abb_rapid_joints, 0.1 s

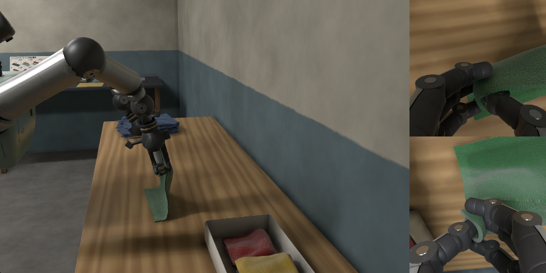R joints 122 16 -121 103 -61 11 87, 570 -67 185, 25 0 -97, 4 100 1, 0, tips 0 -6 145, 23 -3 144, 0 12 149, -23 -6 143. L joints 119 44 -122 124 -53 -19 -121, 572 158 185, 55 -16 -82, -28 -96 0, 0, tips 0 8 145, 23 5 143, 0 -9 149, -23 1 145. Torso joints 705. Base. Camera 482 -1301 674, 18 94 -29, 98 -19 0
T_ROB_R: MoveAbsJ [121.9,15.8,-121.5,102.7,-60.7,10.7,87.4], vmax, fine, tool0;
T_ROB_R: g_MoveTo 0.1;
T_ROB_R: Set_thumb [0.0,-5.8,145.1];
T_ROB_R: Set_index [23.0,-2.9,143.6];
T_ROB_R: Set_middle [0.0,12.0,149.0];
T_ROB_R: Set_ring [-23.0,-5.6,143.0];
T_ROB_L: MoveAbsJ [119.5,44.0,-121.7,124.3,-52.5,-19.0,-120.7], vmax, fine, tool0;
T_ROB_L: g_MoveTo 0.0;
T_ROB_L: Set_thumb [0.0,8.3,145.4];
T_ROB_L: Set_index [23.0,4.6,143.2];
T_ROB_L: Set_middle [0.0,-9.1,148.8];
T_ROB_L: Set_ring [-23.0,1.2,144.6];
Set_torso [704.9];
Set_base [0.0,0.0,0.0];

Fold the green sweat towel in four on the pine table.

T_ROB_R: MoveAbsJ [119.6,14.8,-122.6,99.0,-59.6,10.0,85.1], vmax, fine, tool0;
T_ROB_R: g_MoveTo 0.0;
T_ROB_R: Set_thumb [0.0,9.1,136.4];
T_ROB_R: Set_index [23.0,-3.2,143.4];
T_ROB_R: Set_middle [0.0,-4.8,142.4];
T_ROB_R: Set_ring [-23.0,-6.3,143.0];
T_ROB_L: MoveAbsJ [116.9,43.1,-122.1,120.7,-50.3,-19.6,-123.6], vmax, fine, tool0;
T_ROB_L: Set_thumb [0.0,-7.6,137.3];
T_ROB_L: Set_index [23.0,4.9,143.0];
T_ROB_L: Set_middle [0.0,5.7,142.6];
T_ROB_L: Set_ring [-23.0,4.7,142.9];
Set_base [0.1,-0.1,0.0];
